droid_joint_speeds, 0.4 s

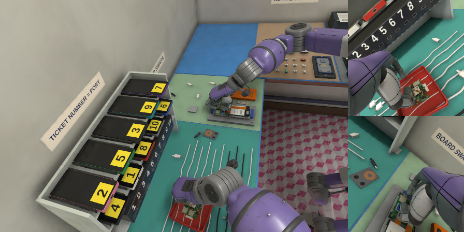R joints 104 49 -79 108 45 -73 64, 583 -168 35, 0 0 -100, 100 -2 0, 10, tips 19 28 109, 18 64 108, 6 43 74, -10 40 65. L joints 117 56 -89 95 67 -54 32, 620 243 62, 0 0 -100, -98 22 0, 12, tips 18 -28 107, 18 -66 108, 6 -44 74, -10 -40 66. Torso joints 335. Base. Camera 500 504 719, 28 -64 -71, -96 -25 -15

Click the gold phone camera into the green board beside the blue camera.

[0.14, 0.19, -0.03, -0.52, 0.97, 0.76, -1.75, 0.91, -0.003, 0.004, -0.006, 0.000, 0.000, 0.000, 0.000, 0.000, 0.000, 0.000, 0.000, 0.000, 0.00, 0.00, 0.00, -0.01, 0.00, 0.00, -0.01, 0.87, 0.000, 0.000, 0.000, 0.000, 0.000, 0.000, 0.000, 0.000, 0.000, 0.000, 0.000, 0.000, 0.000, 0.000, 0.000, 0.000]
